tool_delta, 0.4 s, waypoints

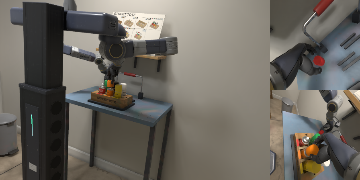R -129 298 1320, 1 100 -1, -42 1 91, 35, tips 15 22 124, 23 72 125, 5 72 124, -10 43 56, -22 42 51. L -174 391 1601, 0 100 0, -58 0 -81, 60, tips 15 -9 124, 24 -84 125, 6 -84 125, -10 -40 66, -21 -39 60. Base. Camera 460, 3 25 97, 99 -11 0

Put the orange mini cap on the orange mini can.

R500500501500500500487t503530490i499484496m500487496r501500500l500500500 L500500499500500500501t500499500i500500500m499500500r500500500l500500500 B500500501
